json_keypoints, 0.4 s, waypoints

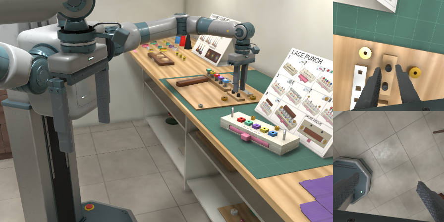R 400 -450 1072, 0 0 -100, 0 -100 0, 128. L 559 533 862, 0 0 -100, -55 -84 0, 32. Base. Camera 774 -987 1382, -32 86 -39, 94 35 0
{"right": {"points": [400.1, -449.7, 1192.4, 399.8, -375.6, 1072.5, 399.9, -523.6, 1072.3]}, "left": {"points": [558.9, 533.1, 982.5, 544.6, 511.5, 862.4, 573.0, 554.9, 862.5]}, "base": [0.0, 0.0, 0.000]}

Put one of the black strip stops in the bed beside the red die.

{"right": {"points": [399.9, -449.8, 1192.4, 399.7, -375.6, 1072.5, 399.8, -523.6, 1072.3]}, "left": {"points": [557.8, 533.7, 957.8, 543.5, 512.1, 837.8, 572.0, 555.5, 837.8]}}
